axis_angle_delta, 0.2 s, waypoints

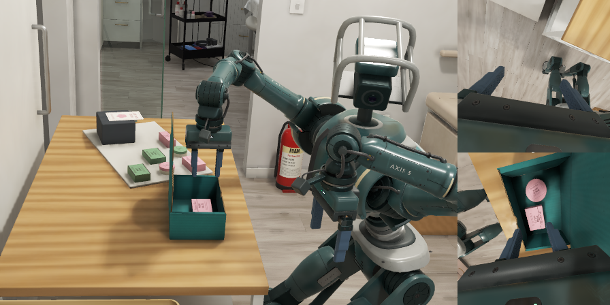R 446 -2 993, 0 0 -100, 99 -10 0, 48. L 281 394 1032, 0 0 -100, 0 -100 0, 110. Base. Camera 749 1290 1639, -25 -88 -40, -97 23 8

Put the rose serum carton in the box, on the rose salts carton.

right position: -0.8 -5.1 1.0; rotation: 0.02 -0.01 1.00 2.2
left position: 0.0 0.0 0.0
base: 0.0 0.0 0.0
